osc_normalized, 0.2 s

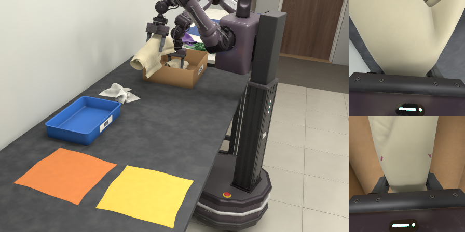R 439 0 55, 0 0 -100, 96 27 0, 64. L 406 273 244, 0 26 -97, -99 -13 -3, 67. Base. Camera -731 1867 845, 47 -76 -45, -83 -55 6

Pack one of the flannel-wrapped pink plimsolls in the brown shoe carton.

[-0.087, -0.021, -0.043, 0.000, 0.000, 0.000, 0.00, 0.000, 0.000, 0.000, 0.000, 0.000, 0.000, -0.04, 0.000, 0.000, 0.000]
